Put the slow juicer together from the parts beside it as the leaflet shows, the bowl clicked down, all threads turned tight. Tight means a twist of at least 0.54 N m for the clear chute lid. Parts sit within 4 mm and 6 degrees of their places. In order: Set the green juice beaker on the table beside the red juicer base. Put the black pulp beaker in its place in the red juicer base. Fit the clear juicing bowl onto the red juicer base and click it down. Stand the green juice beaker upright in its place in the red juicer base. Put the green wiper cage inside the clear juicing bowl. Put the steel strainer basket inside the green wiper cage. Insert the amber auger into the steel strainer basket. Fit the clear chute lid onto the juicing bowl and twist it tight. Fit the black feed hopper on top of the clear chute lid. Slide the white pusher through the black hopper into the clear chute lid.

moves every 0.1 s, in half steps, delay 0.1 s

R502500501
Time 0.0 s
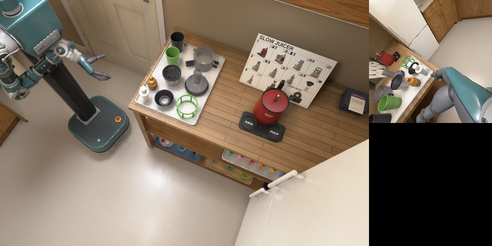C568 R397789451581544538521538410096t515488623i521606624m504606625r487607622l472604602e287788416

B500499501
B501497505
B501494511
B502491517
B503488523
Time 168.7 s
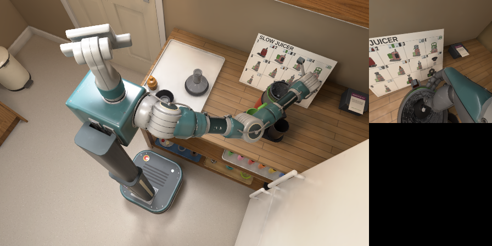C568 R629776410461589525589530534019t515529624i523564625m506562624r490540566l479539560e560730339

R512438484501498498500m500504501e515466495
R491440492499496497500t500496500i501504500m500499499
R459454505499490497500t500491500i501510500m500503498
R427472518498486496500t500491500m500504499
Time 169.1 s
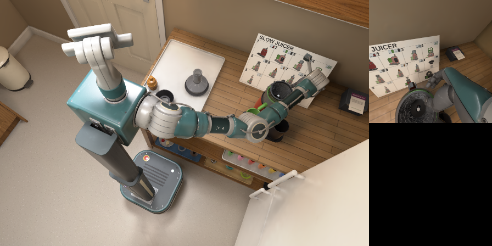C568 R632766408462589525589529535024t515528624i523565625m506570626r490540566l479539560e562726337

R405490527498480496500i500506500
R392496531499474494500
R387502532500468493500
R387504532498466492500
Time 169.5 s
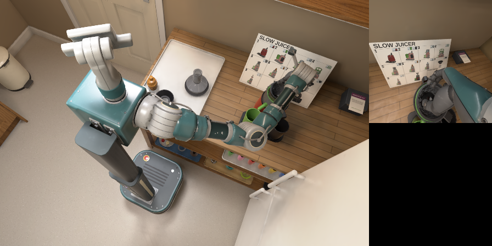C568 R615762413462591518585526547039t515520624i524574625m506574625r490540566l479539560e560730329

R387510532498464492500
R387516532500464493500
R388522531500464493500
R389524529501464491500
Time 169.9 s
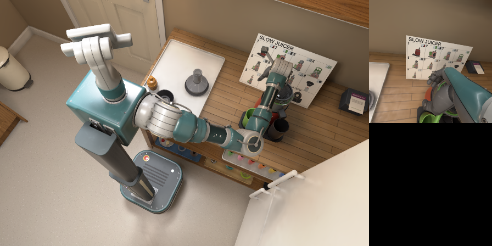C568 R589765420466594507570521568040t515520624i524574625m506574625r490540566l479539560e557736325

R389524529501464491500
R389524529503464492500
R387526528503464492500
R387526525503466492500
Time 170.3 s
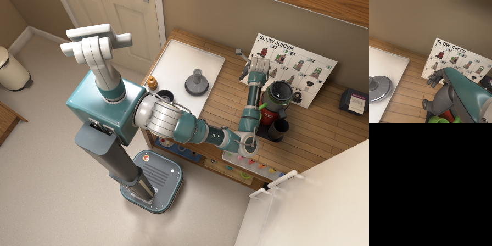C568 R567771426471596499552516584040t515520624i524574625m506574625r490540566l479539560e554742326

R388524523503466492500
R390526525503466492500
R388526523504464493500
R387526525505464492500
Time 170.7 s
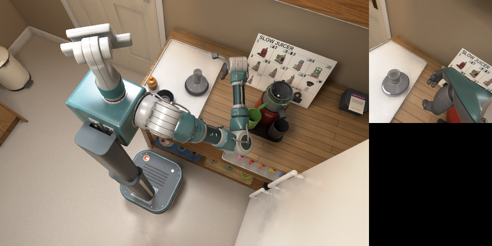C568 R545776431478597495530512595040t515520624i524574625m506574625r490540566l479539560e550747331

R388524523507466493500
R386524522506466494500
R387524521506466494500
R387526521507464493500
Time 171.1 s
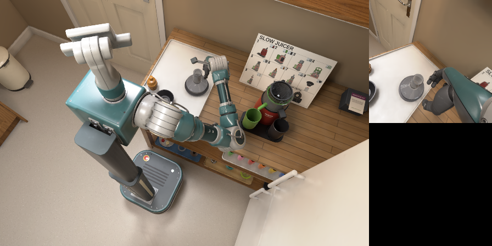C568 R525781436484598494509508599040t515520624i524574625m506574625r490540566l479539560e545752335

R388526519507464493500
R388526519508466495500
R388524519508466495500
R387526518508466495500
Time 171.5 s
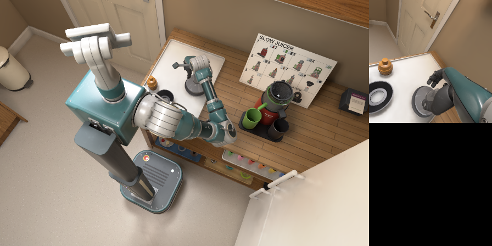C568 R502787440490599495484503599040t515520624i524574625m506574625r490540566l479539560e539758343

R388526516509466496500
R388526516509468496500
R389524515508470498500
R388524516508472498500
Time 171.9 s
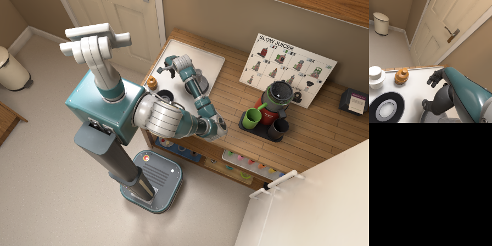C568 R479792444494600499461499592040t515520624i524574625m506574625r490540566l479539560e530763352

R392526514506476499500
R400522512506480499500
R434514508503488499500
R469506504
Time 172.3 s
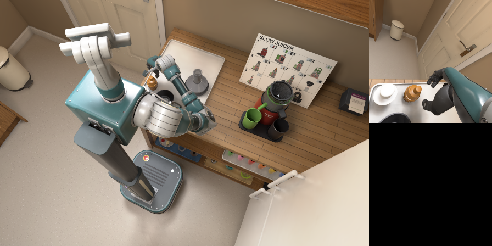C568 R457797448495600502445496583040t515520624i524574625m506574625r490540566l479539560e519766360

hold
R498500499502500501500
hold
hold
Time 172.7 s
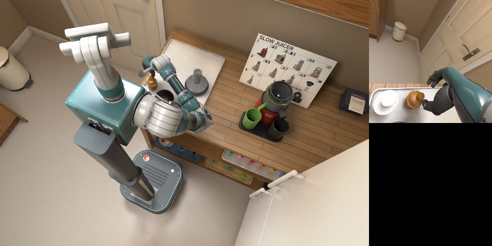C568 R454798448495600503443495582040t515520624i524574625m506574625r490540566l479539560e517767361

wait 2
R498502499
R499502497
hold
R498500499
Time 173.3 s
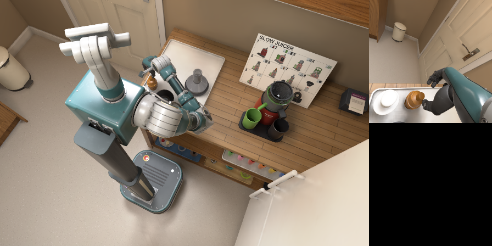C568 R454799448495600503443495582040t515520624i524574625m506574625r490540566l479539560e517767361

hold
hold
R498526492
R498552485
R498560485
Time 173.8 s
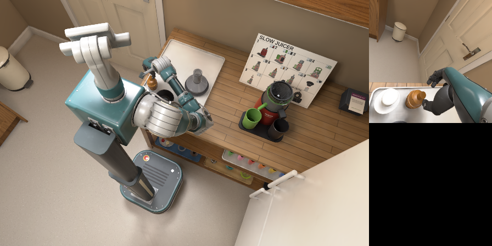C568 R454802448495600503443495582040t515520624i524574625m506574625r490540566l479539560e517767360

R497546493
R497528498
hold
hold
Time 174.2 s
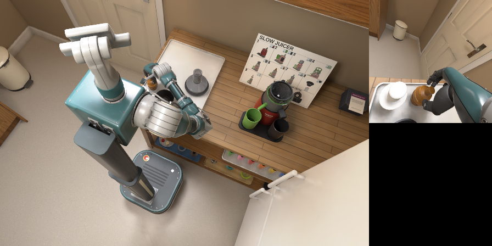C568 R454810446495600503443495582040t515520624i524574625m506574625r490540566l479539560e516769357

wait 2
Rt500502500i500497500m500497500
Rt500505500i500495500m500495500
Rm500495500
Rt500504500i500495500m500495500
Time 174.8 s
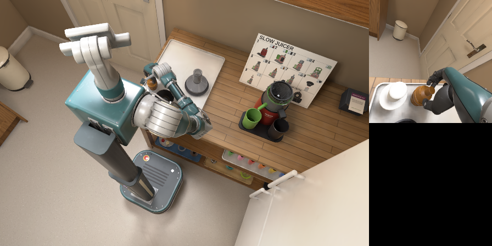C568 R454810446495600503443495582031t515524624i524570625m506570625r490540566l479539560e516769357

Rt500503500i500495500m500495500
Rt500503500i500495500m500495500
Rt500503500i500495500m500495500
Rt500503500i500495500m500495500
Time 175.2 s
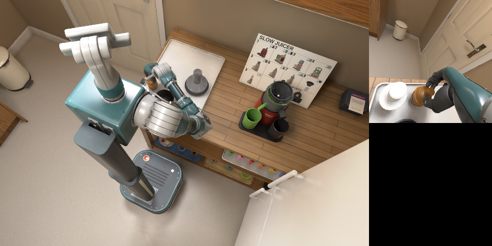C568 R454810446495600503443494582023t515527624i524565625m506565626r490540566l479539560e516769357

Rt500504500i500495500m500494500
Rt500504500i500495500m500494500
Rt500499500i500495500m500500499
Ri500495500
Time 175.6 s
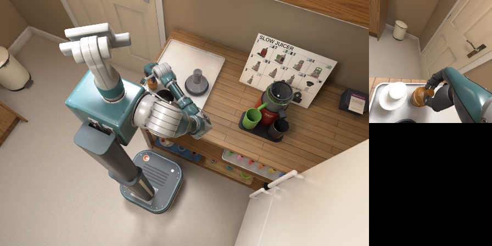C568 R454810446495600503443494582016t515529625i524558625m506561627r490540566l479539560e516769357

Ri500494500
Rt500503500i499499500m500499500
Rt501507499i499498499m500497499r500500499l500500499
Rt501508499m500496499r500500497l501500497
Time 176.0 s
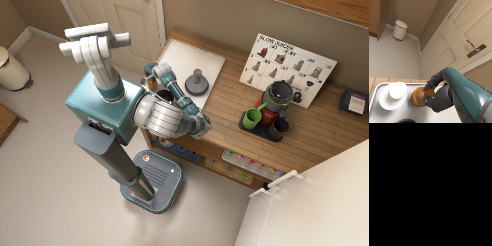C568 R454810446495600503443494582015t515528624i524555626m506562625r490540566l479539560e516769357

Rt500507498i499496498m500495498
Rt500508498r500500497l501500497
Rt500508498m500494498r500500497
Rt500509498i499496499r500500497l500500498
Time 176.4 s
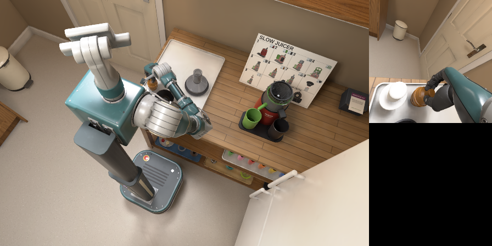C568 R454810446495600503443495582013t515530624i523554625m506561625r490540562l479539556e516769357

Rm500494498r500500497l500500498
R500494500t500510498m500493498r500500497l500501498
R506468499l500501498
R517438496500502500500t501511497r500501498l500501498
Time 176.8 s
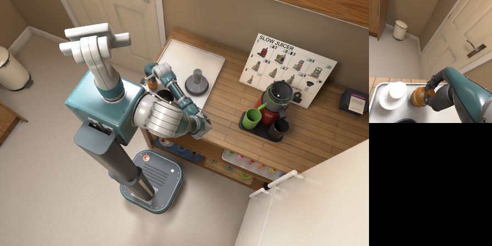C568 R454810446495600503443495582012t515530625i523553625m507561626r490540559l479540553e516769357

R542428489500506500500m499493497
R567436481500508500500t501512496i499496498m499492496l500501499
R586442477500512500500t501513496i499495498r499501499l500501499
R594444475500514500500
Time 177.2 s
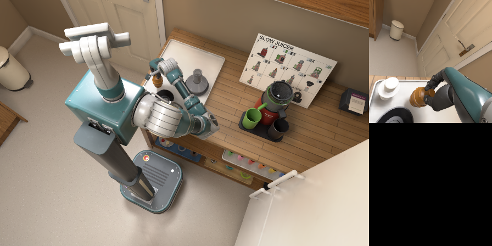C568 R467795443495600504448494585012t515530624i523553625m506561626r490541557l478541552e526765353

R598448472498516499500t500512497r500501499l500501499
R597448474498516499500i499496499r500502499
R597446474498518499500
R597446474501520498500
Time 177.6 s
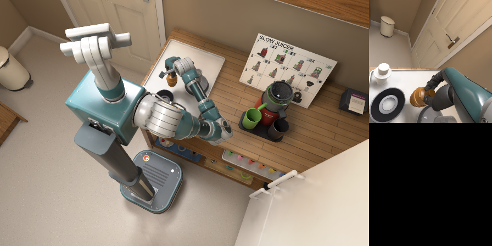C568 R486785438495600504457494590012t515530624i523553625m506561625r490543556l478542551e536760346

R597448474501520498500
R597448474500518500500
R598448472498518499500
R598448472498518499500
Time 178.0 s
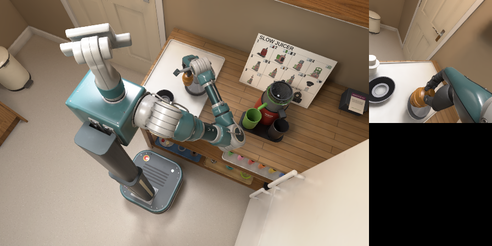C568 R509773432496600505472494596012t515530624i523553625m506561625r490543556l478542551e549749333

R600454473498520499500
R602458475500520500500
R603462473500520500500
R604464471500520500500
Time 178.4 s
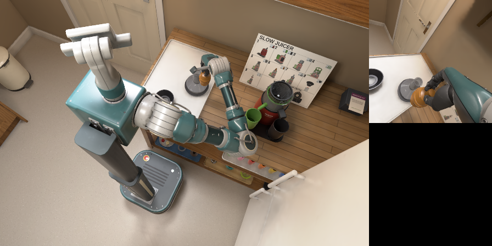C568 R528765427497600505484494599012t515530624i523553625m506561625r490543556l478542551e554740325

R604464471500520500500
R605464472498520499500
R605464472499520497500
R605466472499520497500
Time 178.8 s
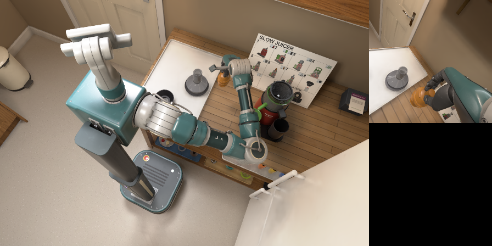C568 R554757421498600505500495600012t515530624i523553625m506561625r490543556l478542551e559727313

R604466471501520498500
R604466471500522500500i499497498m500491496
R604464471500522500500
R605464472498520499500
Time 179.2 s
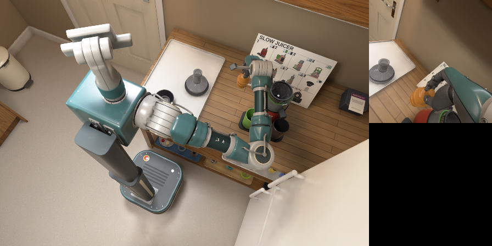C568 R573752415498600506513495599012t515530624i523553625m506561625r490543556l478542551e561720309

R605464472499520497500
R604466471501520498500t500512496i500498499
R604470471500518500500
R604474471500518500500
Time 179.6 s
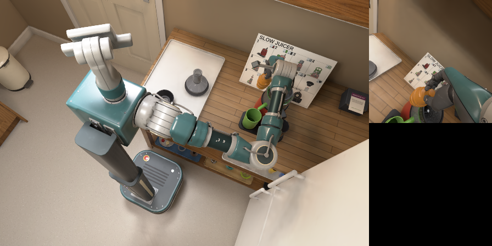C568 R596745410499600506527494596012t515531624i524553625m506561625r490543556l478542551e562715308

R594488475498514499500
R581504478499510497500
R553530484499508497500
R527552491
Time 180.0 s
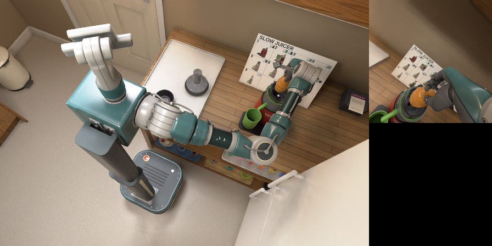C568 R615744405500600506536495593012t515531624i524553624m506561625r490543556l478542551e563716313

R508564495
R499564497
R497544498
R497520498
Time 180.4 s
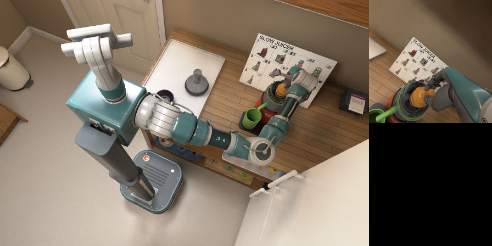C568 R618757404500600505537495593012t515531624i524553624m506561625r490543556l478542551e562720313

R496502500
hold
R496498500
Rt499512497i499498500m499490495
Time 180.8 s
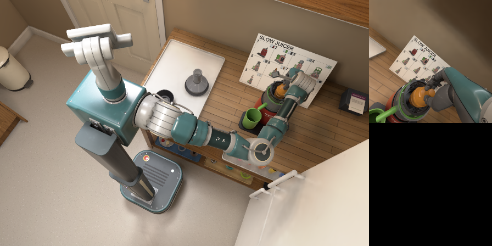C568 R618759404500600505537495593012t515531624i524553624m506561625r490543556l478542551e561721313

hold
hold
hold
hold
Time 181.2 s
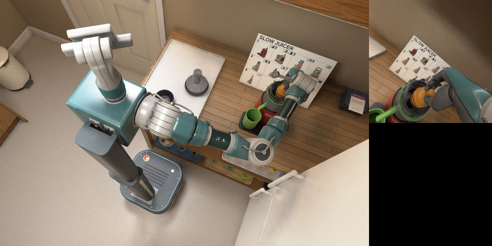C568 R618759404500600505537495593012t515530624i523553625m505561625r490543556l478542551e561721313

R494494498
hold
hold
hold
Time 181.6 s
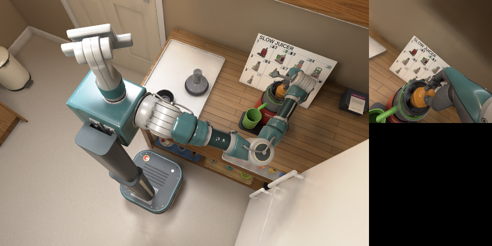C568 R618758404500600506537495593012t515530624i523553625m505561625r490543556l478542551e561721313

R494508498507500500500
R493520500512500500500
R494534498
R496538500
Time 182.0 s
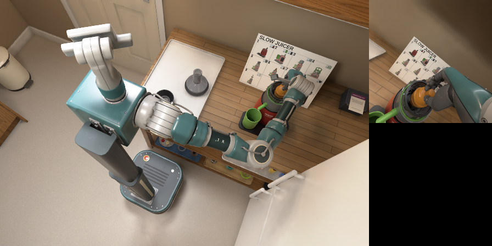C568 R617762404500599511537490592012t515530624i523553625m505561625r490543556l478542551e560723311

R496542500501500498500
R496538500
R497528498
R496520500
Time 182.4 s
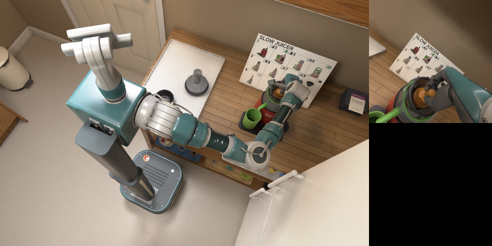C568 R617770404500599511537490592012t515530624i523553625m505561625r490543556l478542551e559726311

R496510500
hold
hold
Rt499506499i500499500m500495498
R497502498t500499500i500499500m500499500
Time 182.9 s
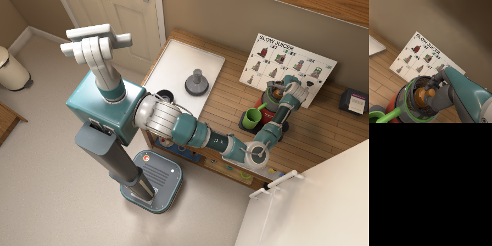C568 R617772405501599511537489592012t515531624i523553625m505561625r490543556l478542551e559727311

Ri500501500m500501500
Rt500498500i500502500m500501500
Rt500498500i500503500m500502500
Rt500497500i500503500m500502500
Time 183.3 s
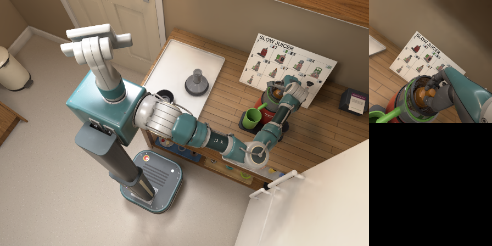C568 R617772405501599511537490592016t515528624i524555625m505563626r490543556l478542551e559727311

Rt500493500i500513500m500509500r500498504l500498503
Ri500515500m501511499r500499503
Rt500497500m501507499r500498507l501498506
Rm501501500r500499505l501500504
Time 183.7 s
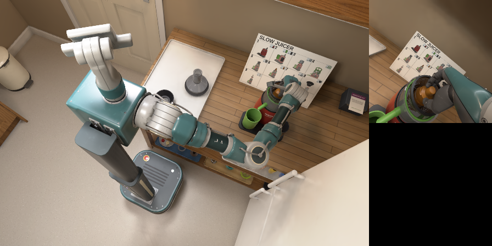C568 R617772405501599511537490592034t514522624i524568625m506573625r490542559l478540553e559727311

Rm500498500r500500504l501500502
Rr500500502l500500502
Rm500499500r500500502
Rl500500502
Rr500499501
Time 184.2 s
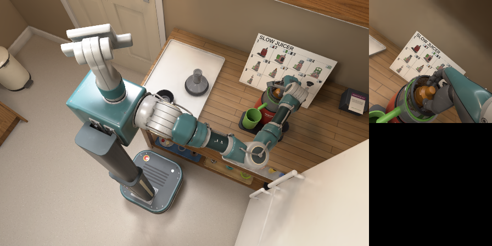C568 R617772405501599511537490592034t514522624i524571625m506572625r490540566l478540559e559727311

hold
Rl500499501
R496484500
R496458500
R487444506t501494500i500506500m500505500
R473452516500498500500t501489500i500511500m500511500l501500500e509480501
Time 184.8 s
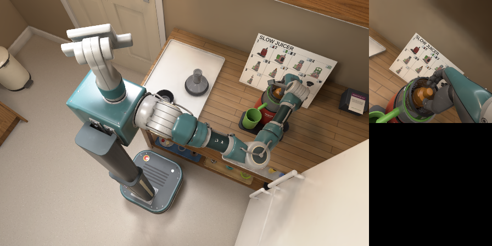C568 R617766405501599511537489592037t515521624i524573625m506573625r490540566l478539560e560725311

R452476531499496502500t500484500i500515500m500516500
R431496546497494501500t500487500i500512500
R415514555497492501500m500507500
R409522558497490501500t500497500
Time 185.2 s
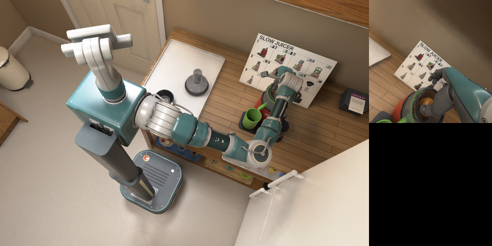C568 R604764414500600509533491594068t515505625i524588625m506588625r490540566l479539560e560725313

R406524554497490501500
R405526553497490501500
R404528550499488502500
R403530548499488502500
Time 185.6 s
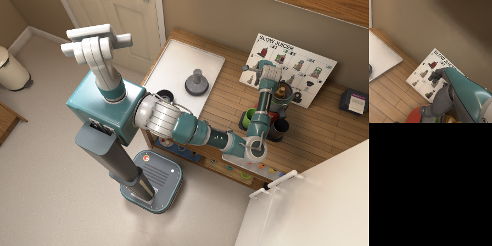C568 R585770425498600508526493596070t515504625i524589625m506589625r490540566l479539560e558732319

R401532544497490501500
R399530543497490501500
R399528540497488501500
R400530538496488502500
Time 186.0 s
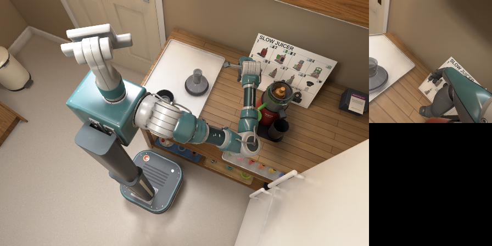C568 R568776433497600506520495598070t515504625i524589625m506589625r490540566l479539560e556738324

R399530535496490502500
R396530533497490501500
R395528531498490499500
R395530528497490501500
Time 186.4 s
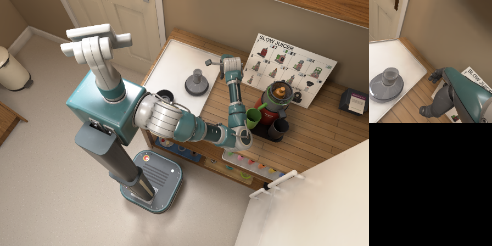C568 R547782441496600503512498599070t515504625i524589625m506589625r490540566l479539560e551746332

R397528524497490501500
R399528521497492501500
R421522516498494499500
R454512509
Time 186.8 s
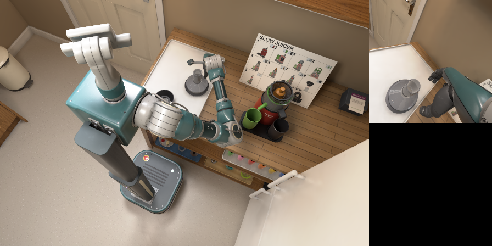C568 R525789446496600500505500600070t515504625i524589625m506589625r490540566l479539560e543754342

R482504503
R496500500
hold
hold
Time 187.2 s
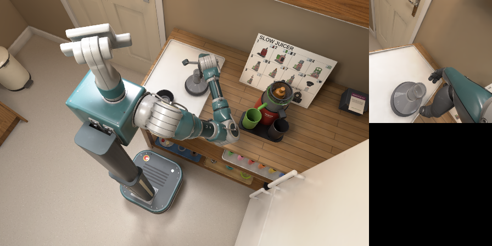C568 R523789447496600500505500600070t515504625i524589625m506589625r490540566l479539560e542755342

hold
hold
hold
R498500499
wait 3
R485520502
R475540506
R476554504
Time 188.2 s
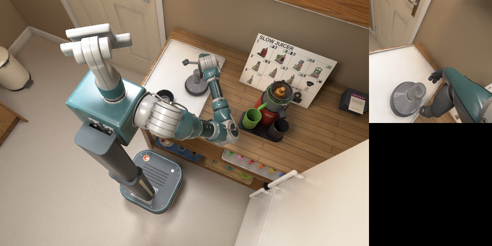C568 R521792447496600500505500600070t515504625i524589625m506589625r490540566l479539560e540757343

R487552501
R494548498
R496538500
R497520501
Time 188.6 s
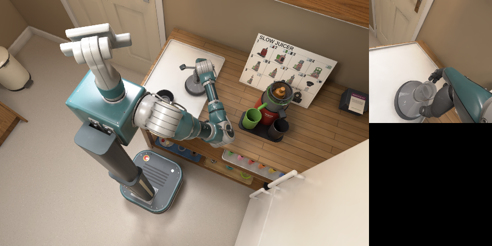C568 R519802448496600500505500600070t515504625i524589625m506589625r490540566l479539560e538759342

hold
hold
hold
Rt500505500i500495500m500494500
Rt500510500i500489500m500489500
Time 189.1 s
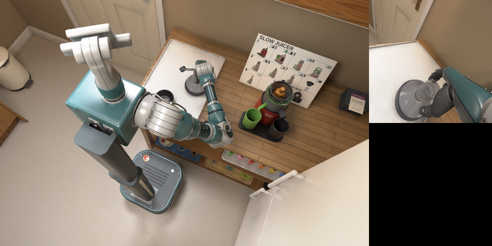C568 R519804448496600500505500600068t515505625i524588625m506588625r490540566l479539560e537760342

Rt500511500i500488500m500488500
Rt500510500i500488500m500488500
Rt500510500i500501500m500493500
Rt500502500i500501500m500499500
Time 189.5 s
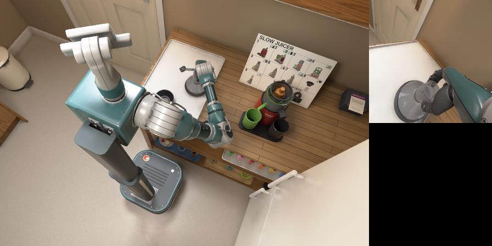C568 R519804448496600500505500600046t515516625i524578626m506575626r490540566l479539560e537760342

Rt501517497i499490498m500492497r500501499l500500499
Rt503535490i498479496m499483494r500500497l500500497
Rt505547481i498474493m499475490l501500497
Rm499477491r500500497
Rt506548479i497472492m500474490r500500497l501501497
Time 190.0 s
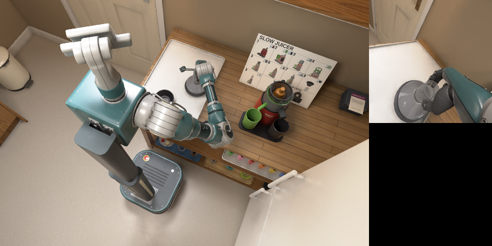C568 R519804448496600500505500600041t515518624i524575625m506574625r490540563l479539557e537760342

Rt506547480
Rt505544482i496474492m499476491r500500497l500500498
Rt504539486i496477494m498479493r500500497l500500498
Rt504534489i496480495m499482494l500500498
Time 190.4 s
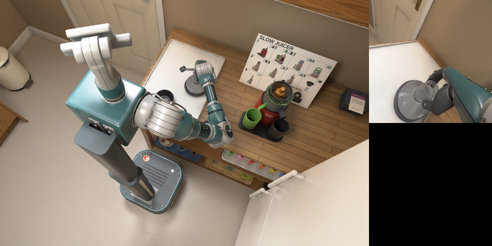C568 R519804448496600500505500600041t514518624i525575625m506573625r490540560l479540554e537760342

R499482497t504529492i497483496m500485495r500501498l500501498
R502450497t504527493i497484497m500486496
R515424495t503526494l500501499
R533418490t502527493r499501499l500501499
